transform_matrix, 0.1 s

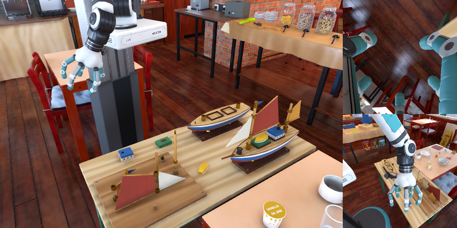R 273 -373 331, -35 -34 -87, 86 -48 -16, 107, tips 0 -66 147, 57 -18 147, 35 48 147, -35 48 147, -57 -18 147. Base. Camera 1147 -763 713, -60 61 -51, 72 70 -2
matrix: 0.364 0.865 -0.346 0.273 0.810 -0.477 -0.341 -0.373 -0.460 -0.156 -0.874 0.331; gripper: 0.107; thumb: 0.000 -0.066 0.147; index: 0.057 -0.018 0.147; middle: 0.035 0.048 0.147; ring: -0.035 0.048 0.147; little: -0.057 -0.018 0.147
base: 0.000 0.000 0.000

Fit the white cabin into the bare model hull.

matrix: 0.464 0.837 -0.292 0.294 0.802 -0.536 -0.262 -0.354 -0.376 -0.112 -0.920 0.309; gripper: 0.088; thumb: 0.000 -0.057 0.147; index: 0.046 -0.015 0.147; middle: 0.028 0.039 0.147; ring: -0.028 0.039 0.147; little: -0.046 -0.015 0.147
